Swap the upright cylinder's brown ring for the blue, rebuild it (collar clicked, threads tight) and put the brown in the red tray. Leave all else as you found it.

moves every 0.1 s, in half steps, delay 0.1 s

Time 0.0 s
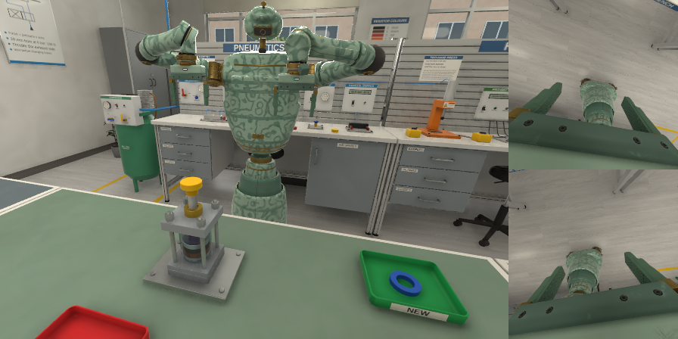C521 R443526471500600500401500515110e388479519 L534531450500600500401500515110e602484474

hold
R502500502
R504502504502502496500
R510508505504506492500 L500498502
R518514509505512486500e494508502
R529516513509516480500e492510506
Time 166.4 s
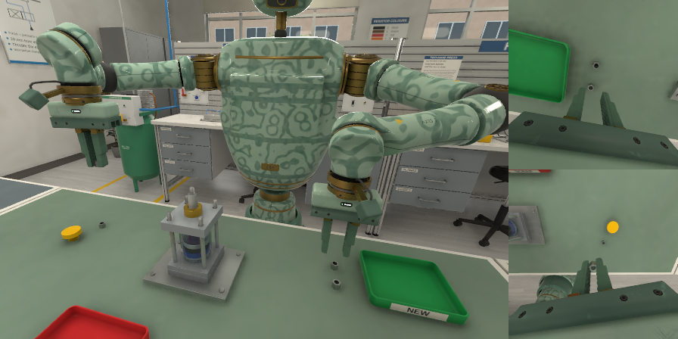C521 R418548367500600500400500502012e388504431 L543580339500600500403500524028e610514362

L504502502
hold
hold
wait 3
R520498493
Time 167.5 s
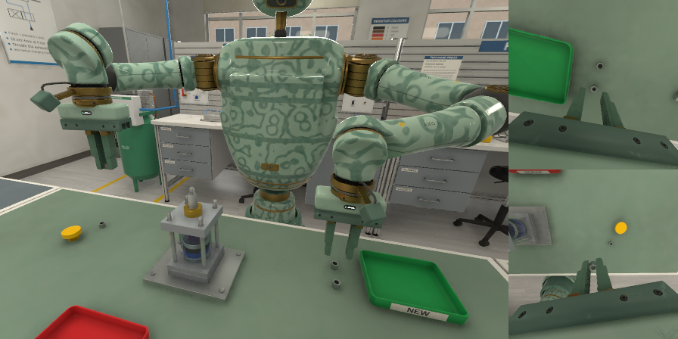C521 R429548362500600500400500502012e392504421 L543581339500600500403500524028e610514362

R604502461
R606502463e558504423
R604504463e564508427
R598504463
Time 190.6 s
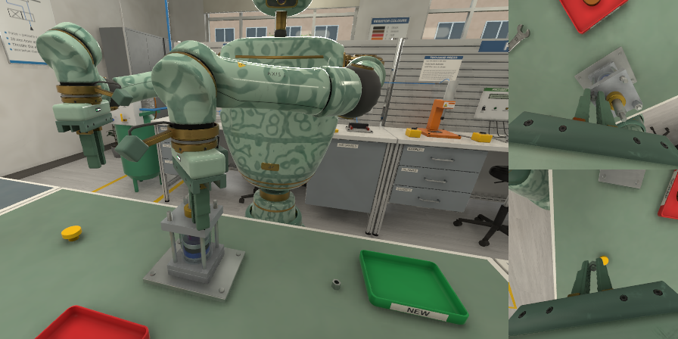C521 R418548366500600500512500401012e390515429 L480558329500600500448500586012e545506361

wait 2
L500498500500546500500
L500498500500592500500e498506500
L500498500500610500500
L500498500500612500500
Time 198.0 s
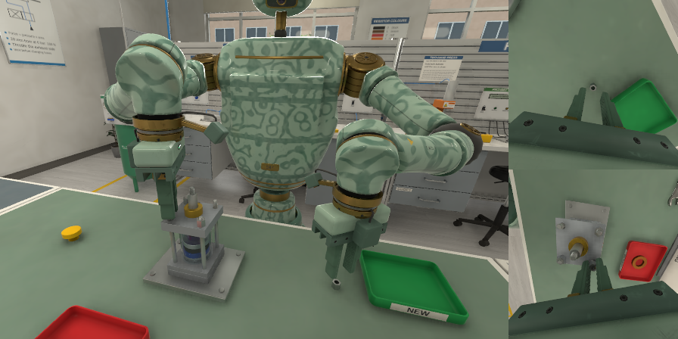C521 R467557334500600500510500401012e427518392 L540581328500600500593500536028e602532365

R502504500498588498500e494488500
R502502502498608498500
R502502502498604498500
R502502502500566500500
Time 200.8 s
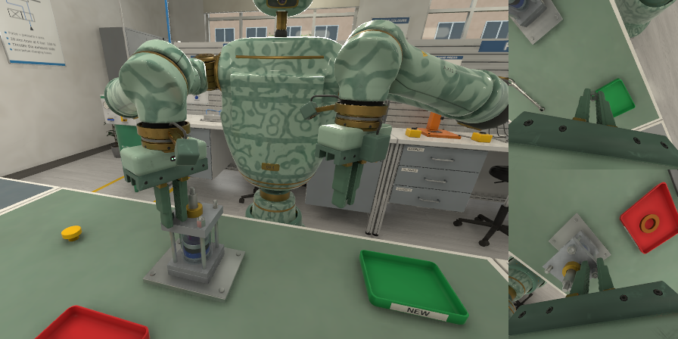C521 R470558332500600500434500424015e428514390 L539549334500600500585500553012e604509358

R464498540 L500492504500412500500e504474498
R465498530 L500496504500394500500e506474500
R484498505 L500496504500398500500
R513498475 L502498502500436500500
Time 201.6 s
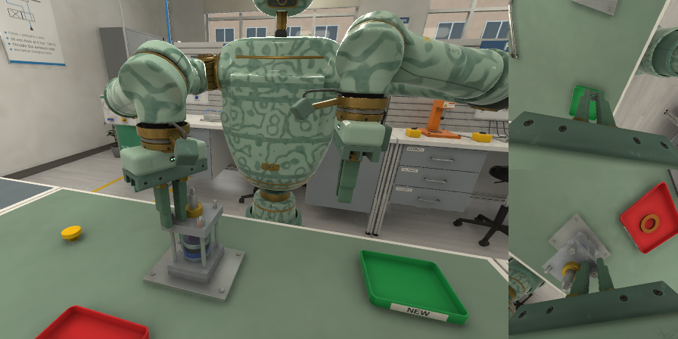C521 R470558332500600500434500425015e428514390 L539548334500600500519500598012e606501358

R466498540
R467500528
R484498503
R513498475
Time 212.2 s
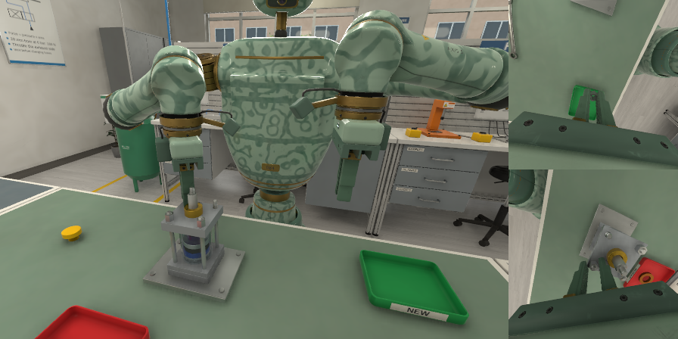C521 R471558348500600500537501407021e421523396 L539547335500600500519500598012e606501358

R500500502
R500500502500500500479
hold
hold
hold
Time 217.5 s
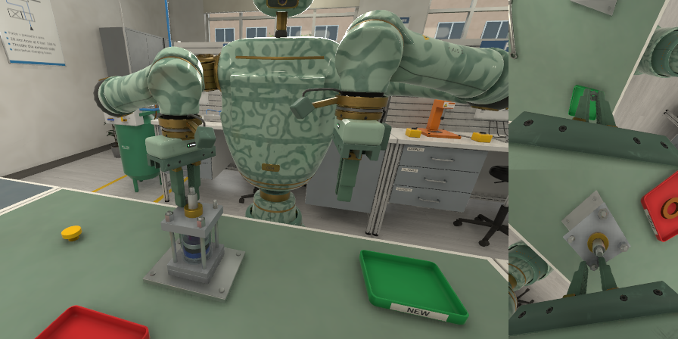C521 R471558348500600500452500412021e418516396 L539547335500600500519500598012e606501358

hold
R500500500500500500479
hold
hold
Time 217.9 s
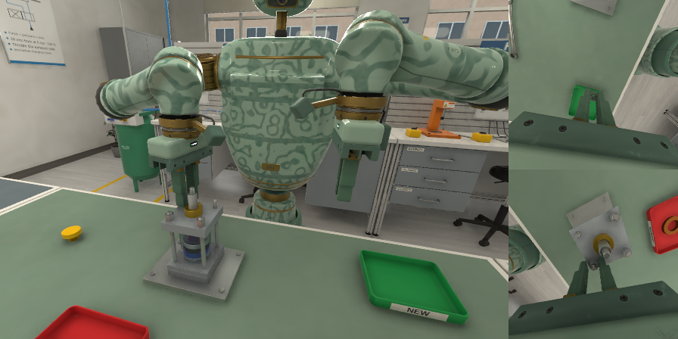C521 R470558348500600500456500410014e418516396 L539547335500600500519500598012e606501358

hold
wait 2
R502500502500548500500
R502500502500594500500
R500498504500610500500e492472498
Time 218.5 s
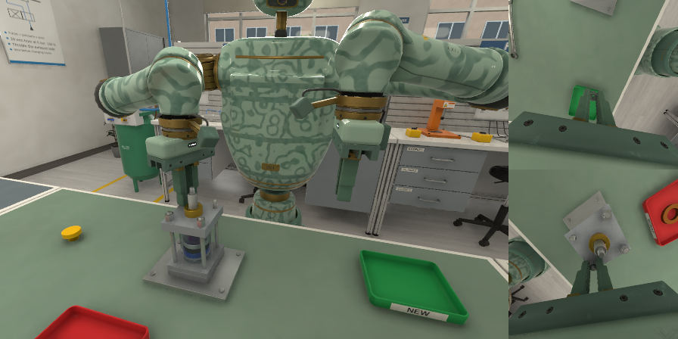C521 R470558348500600500429500430013e417513396 L539547335500600500519500598012e606501358

R500498504498612500500
R502498504498614500500
R502498502500608500500
R502498502500568500500
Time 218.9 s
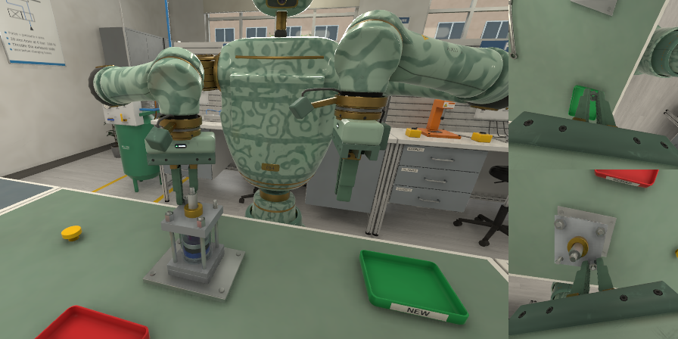C521 R470558348500600500400500503013e416506395 L539547335500600500519500598012e606501358

hold
R502498502500504500500
hold
hold
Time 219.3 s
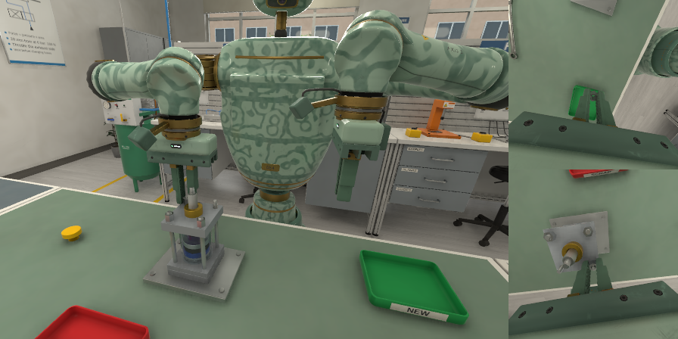C521 R470558348500600500401500515012e416505395 L539547335500600500519500598012e606501358

R502498502498544500500e498496500
R502498502498584500500
R502498500498564500500
hold
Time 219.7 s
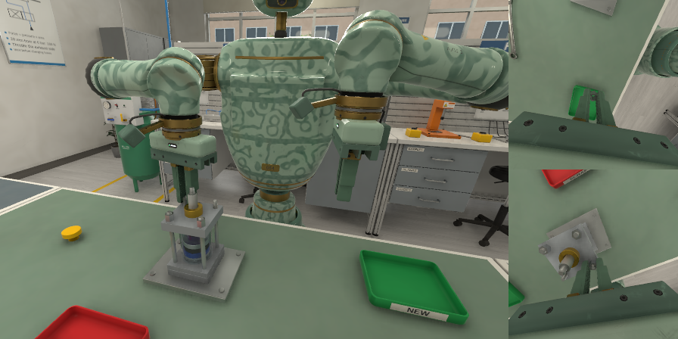C521 R470558348500600500414500551013e415503395 L539547335500600500519500598012e606501358

R502498500500506500500
hold
hold
R502498500500500500510
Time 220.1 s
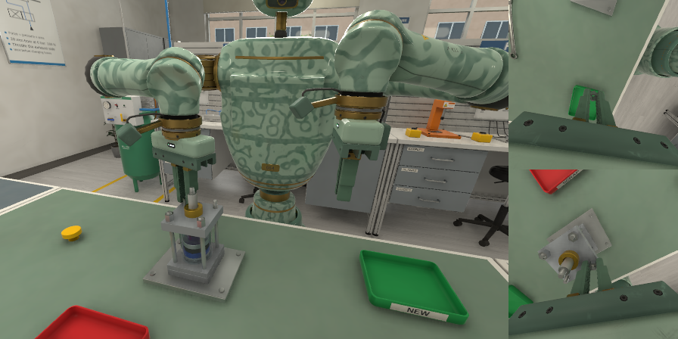C521 R470558348500600500415500553013e415503395 L539547335500600500519500598012e606501358

R502498500500500500508 L498500500
L482500503
R498496502 L458500508
R498482502 L427502514498500500500
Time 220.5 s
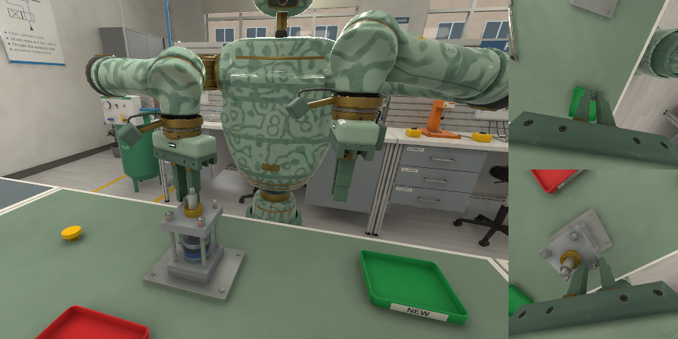C521 R471558348500600500415500553021e415503395 L534548336500600500519500598012e602501357

R498464502 L403502517
R490444502500498500500 L393502519
R476436505500494500535 L391504519
R452456510500490500500 L389504520
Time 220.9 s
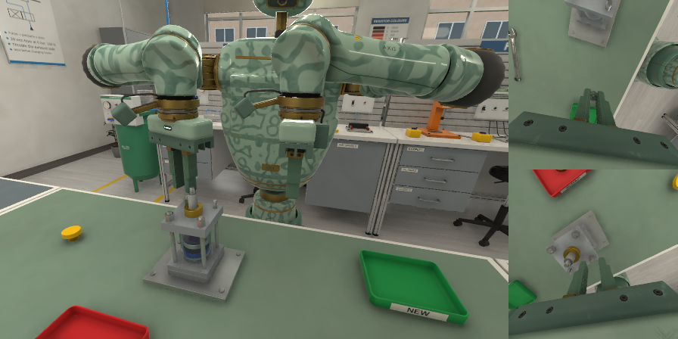C521 R468547348500600500414500551036e414496396 L512549339500600500519500598012e582500353

R429488514500486500500 L389502520e394506505
R415520514500482500500 L395502519
R413540514502482500500 L405504517
R413548516502482500500e456548550 L430502511
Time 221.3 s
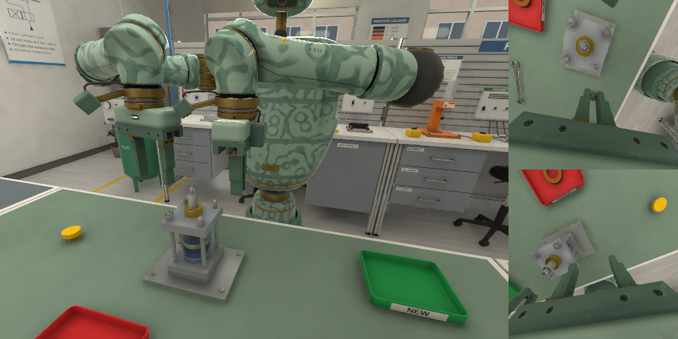C521 R451550351500600500408500540056e403499405 L489550342501600500519500598012e560500355

R413550516500482500500 L458500506
R413550516500482500500 L482500503
R413548514500482500500
R413548516500482502500 L500498500
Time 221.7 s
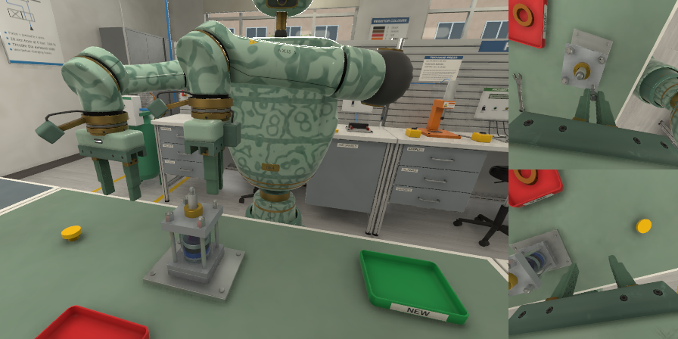C521 R432561353501600500404501527056e396508417 L484550343500600500519500598012e554501357

R413550516500482502500
R411550516500482500500
R413548514500484500500
R421542514500484500500
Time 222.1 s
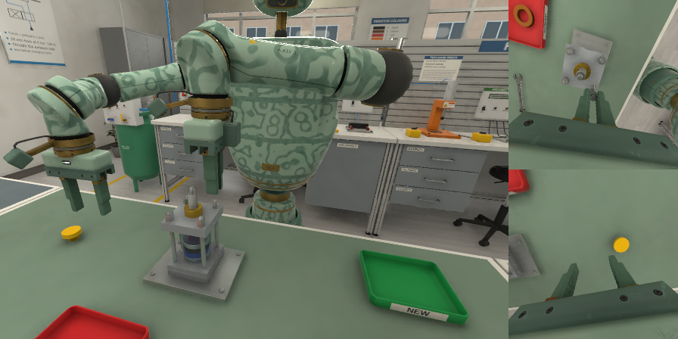C521 R412572356500600501401500515056e391514426 L484550343500600500519500598012e554501357

R431538513498484500500
R448528511498490502500
R468516506500494502500
R486506503
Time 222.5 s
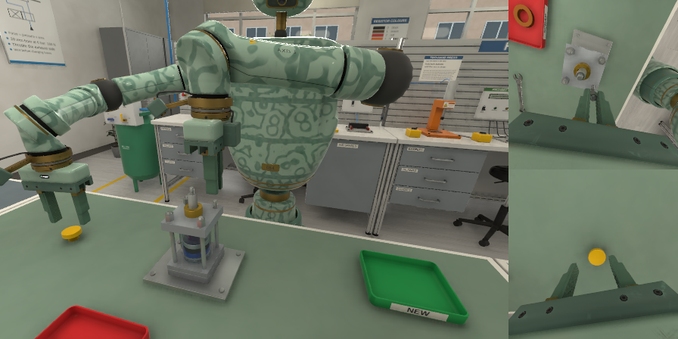C521 R400579358500600500400500506056e390516429 L484550343500600500519500598012e554501357

hold
hold
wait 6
R502500498
hold
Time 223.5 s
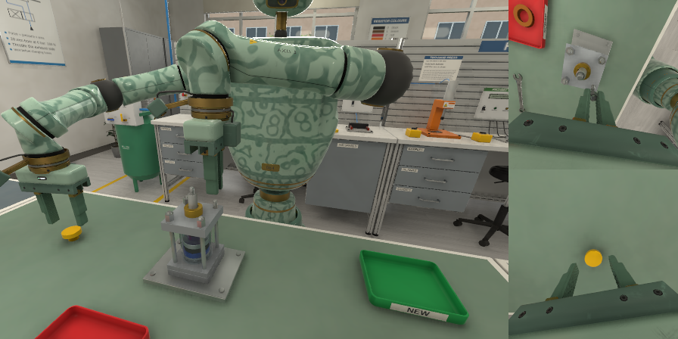C521 R400579358500600500400500506056e390516429 L484550343500600500519500598012e554501357

R500500500
hold
hold
L500514500
L500526500
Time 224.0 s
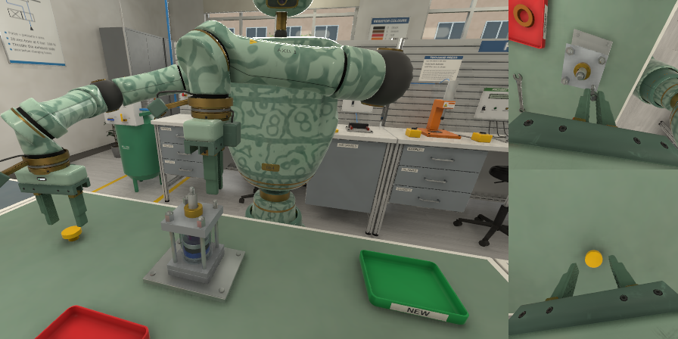C521 R400579358500600500400500506056e390516429 L484551343500600500519500598012e554501357

L500526500
L500518500
L500510502
hold
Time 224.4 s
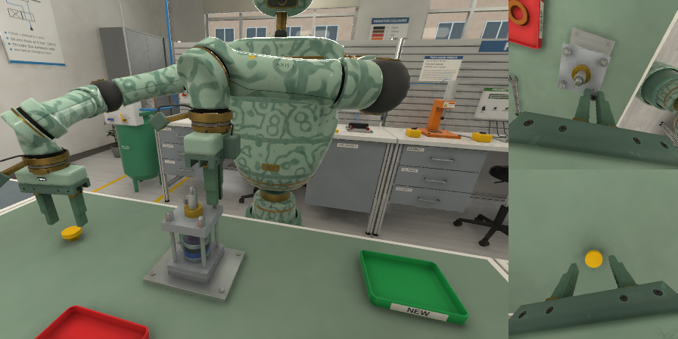C521 R400579358500600500400500506056e390516429 L484555343500600500519500598012e554504357

hold
hold
L502506502
L502514502500508500500
L500510502500546500500
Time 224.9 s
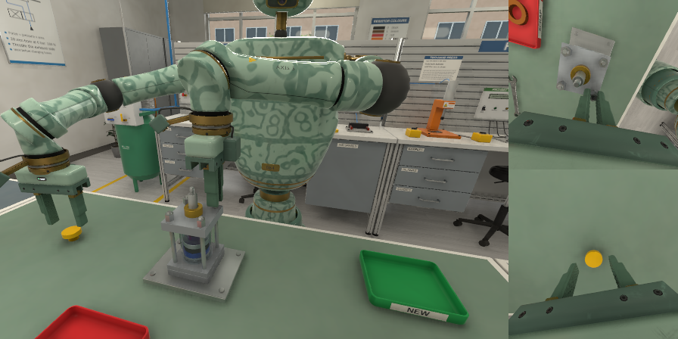C521 R400579358500600500400500506056e390516429 L484557343500600500521501598012e554505357

L500502502500588500500
L500502502500608500500
L498502502500604500500
L498502502500566500500
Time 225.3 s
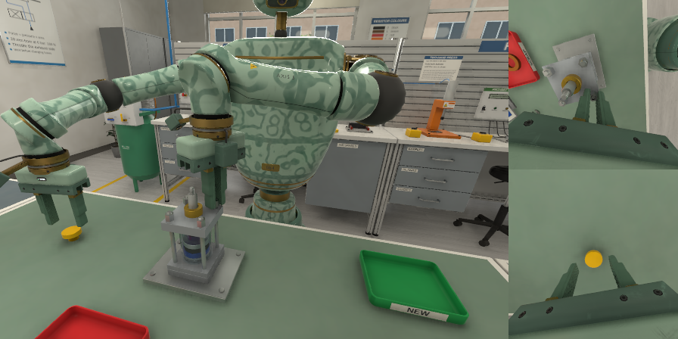C521 R400579358500600500400500506056e390516429 L484557343500600500579500561012e554510358

L498502502500524500500
hold
hold
R500520502 L500502502500500500510
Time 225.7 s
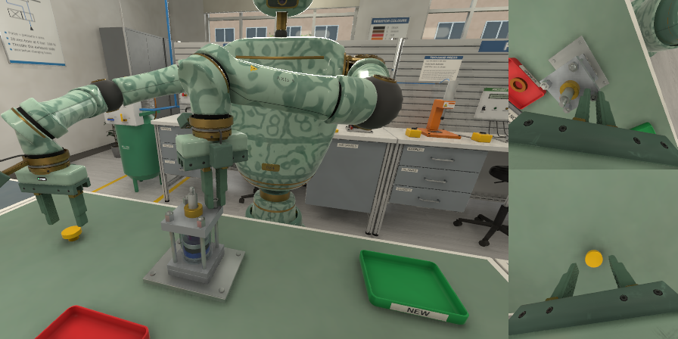C521 R400579358500600500400500506056e390516429 L484557343500600500585500552012e554511358

R498540504 L500502502500500500503
R498542502
R500530500 L500500500
R502516502 L503500486
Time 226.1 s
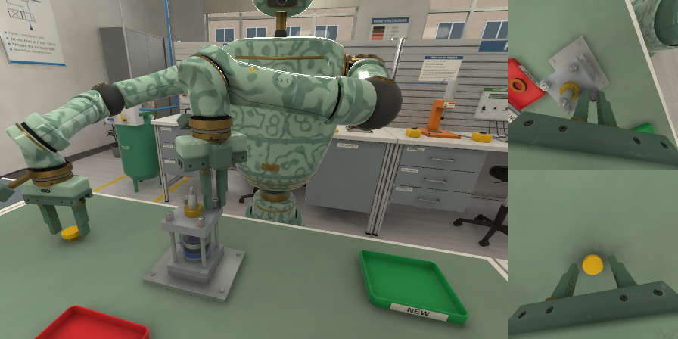C521 R400587358500600500400500506056e391520429 L484558343500600500585500552015e553511358

R502504502498500500460 L509502476
R500500500500500500460 L515502481
R498500498500500500461 L514500497
L497500528
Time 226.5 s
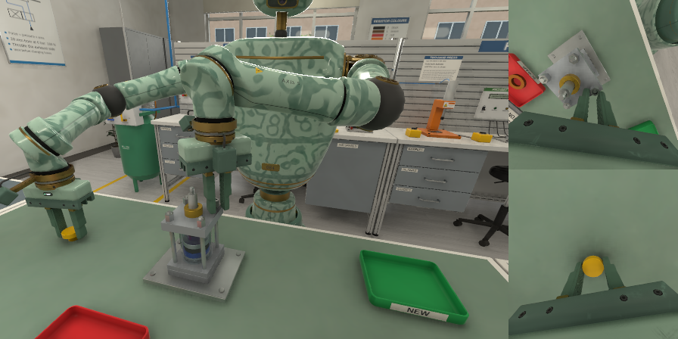C521 R400588358500600500400500506034e391520429 L486558340500600500585500552016e555512357

R500498502 L478498549
R502484504 L472498545
R504466506500498500500 L485498513
R514442507500494500500 L505498474
